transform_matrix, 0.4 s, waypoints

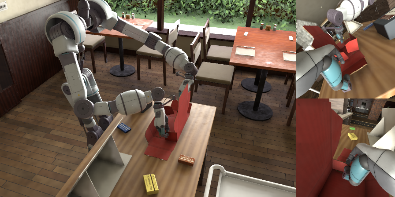R 722 -312 41, 37 0 -93, -1 -100 0, 0, tips 24 50 131, 28 69 133, 9 56 79. L 730 49 47, 11 -28 -95, 3 96 -28, 28, tips 24 -24 134, 25 -90 135, 8 -54 93. Base. Camera 1056 -1509 1111, -30 78 -54, 94 35 -1
right matrix: 0.927 -0.009 0.374 0.722 -0.010 -1.000 0.001 -0.312 0.374 -0.005 -0.927 0.041; gripper: 0.000; thumb: 0.024 0.050 0.131; index: 0.028 0.069 0.133; middle: 0.009 0.056 0.079
left matrix: -0.993 0.031 0.110 0.730 -0.001 0.960 -0.279 0.049 -0.115 -0.277 -0.954 0.047; gripper: 0.028; thumb: 0.024 -0.024 0.134; index: 0.025 -0.090 0.135; middle: 0.008 -0.054 0.093
base: 0.000 0.000 0.000

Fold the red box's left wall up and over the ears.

right matrix: 0.930 -0.006 0.367 0.722 -0.009 -1.000 0.006 -0.311 0.367 -0.009 -0.930 0.029; thumb: 0.028 0.068 0.121; index: 0.031 0.051 0.124; middle: 0.009 0.055 0.079
left matrix: -0.994 0.028 0.109 0.730 -0.005 0.957 -0.290 0.038 -0.112 -0.289 -0.951 0.052; gripper: 0.023; thumb: 0.024 -0.028 0.133; middle: 0.008 -0.054 0.092
